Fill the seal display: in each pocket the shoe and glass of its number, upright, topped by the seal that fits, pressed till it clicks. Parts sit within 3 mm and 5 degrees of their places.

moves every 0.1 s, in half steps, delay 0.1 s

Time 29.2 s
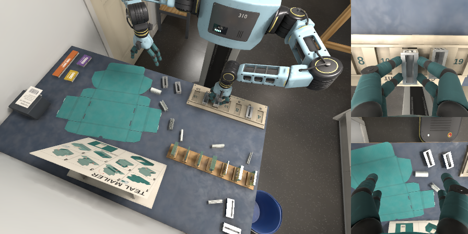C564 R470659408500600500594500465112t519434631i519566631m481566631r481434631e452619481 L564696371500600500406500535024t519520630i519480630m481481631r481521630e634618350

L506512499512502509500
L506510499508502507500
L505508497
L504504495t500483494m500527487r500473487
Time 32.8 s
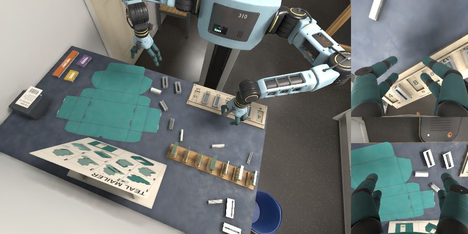C564 R470659408500600500594500465112t519434631i519566631m481566631r481434631e452619481 L574687339500600501446499584044t519530631i519470631m481470631r481530631e648614353

L525486430498544501500
L526486432498544501500e500494500
L526486432499544498500
L526486432499544498500
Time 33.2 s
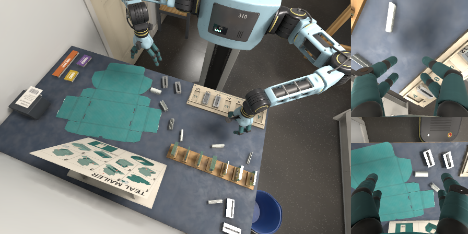C564 R470659408500600500594500465112t519434631i519566631m481566631r481434631e452619481 L578685327500600500471499596044t519530631i519470631m481470631r481530631e649614353

L525486430497546499500
L525486430498546501500
L525486430498544501500
L525486430498544501500
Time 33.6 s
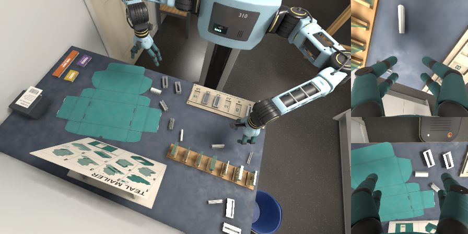C564 R470659408500600500594500465112t519434631i519566631m481566631r481434631e452619481 L582682315500600500497500600044t519530631i519470631m481470631r481530631e648614353

L526486430497544499500
L527484427497542499500
L525484428499534498500
L521486437498522501500
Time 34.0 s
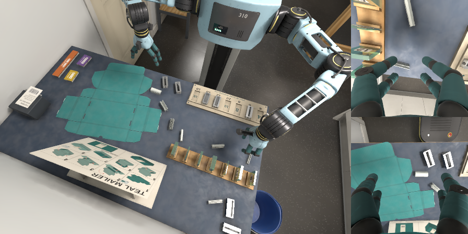C564 R470659408500600500594500465112t519434631i519566631m481566631r481434631e452619481 L587680302500600500523500597044t519530631i519470631m481470631r481530631e644615352

L517490453498512501500
hold
hold
hold
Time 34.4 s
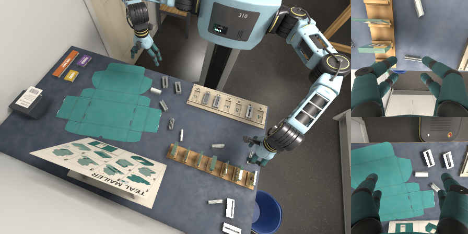C564 R470659408500600500594500465112t519434631i519566631m481566631r481434631e452619481 L590678293499600501533500594044t519530631i519470631m481470631r481530631e640615351

hold
B502500500
B508500500
B518500500
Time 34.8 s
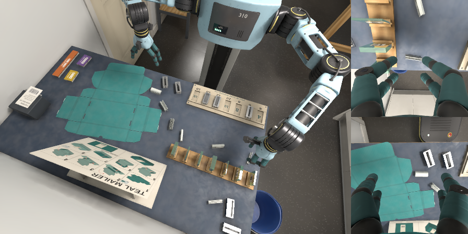C564 R470659408500600500594500465112t519434631i519566631m481566631r481434631e452619481 L590678293500600500533500594044t519530631i519470631m481470631r481530631e640615351

B528500500
B537500500
B544500500
B550500500
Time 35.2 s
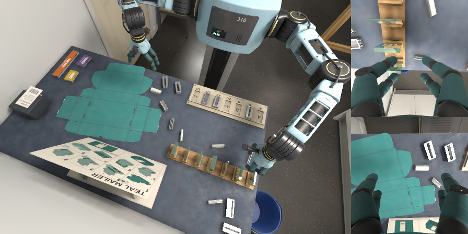C564 R467659398500600500594500465112t519434631i519566631m481566631r481434631e448619471 L586678283500600500533500594044t519530631i519470631m481470631r481530631e636615341

B554499500
B557499500
B559500500
B559500500
